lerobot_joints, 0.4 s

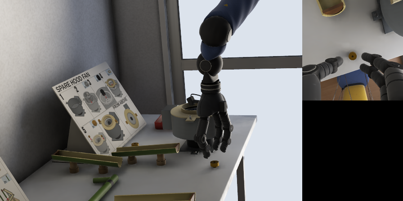R joints 123 29 -122 127 -62 14 -73, 607 -105 864, 2 0 -100, -24 -97 0, 43, tips 0 -35 177, 15 31 178, -15 29 178. Torso joints 540. Base. Camera 38 1237 1412, 48 -84 -26, -87 -48 -9
{"j1.pos": 123.1, "j2.pos": 29.3, "j3.pos": -121.8, "j4.pos": 126.5, "j5.pos": -62.3, "j6.pos": 13.6, "j7.pos": -73.4, "grip.pos": 28, "thumb_x.pos": 0.0, "thumb_y.pos": -35.0, "thumb_z.pos": 176.6, "index_x.pos": 15.2, "index_y.pos": 30.7, "index_z.pos": 178.0, "middle_x.pos": -15.2, "middle_y.pos": 29.4, "middle_z.pos": 177.9, "t1.pos": 540.2, "forward.pos": 0.0, "left.pos": 0.0, "turn_left.pos": 0.0}

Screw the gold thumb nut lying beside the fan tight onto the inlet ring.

{"j1.pos": 122.7, "j2.pos": 29.0, "j3.pos": -121.8, "j4.pos": 125.8, "j5.pos": -62.4, "j6.pos": 14.5, "j7.pos": -73.9, "grip.pos": 16, "thumb_x.pos": 0.0, "thumb_y.pos": -20.3, "thumb_z.pos": 173.1, "index_x.pos": 15.2, "index_y.pos": 19.7, "index_z.pos": 175.6, "middle_x.pos": -15.2, "middle_y.pos": 19.4, "middle_z.pos": 175.4, "t1.pos": 540.2, "forward.pos": 0.1, "left.pos": 0.0, "turn_left.pos": 0.0}
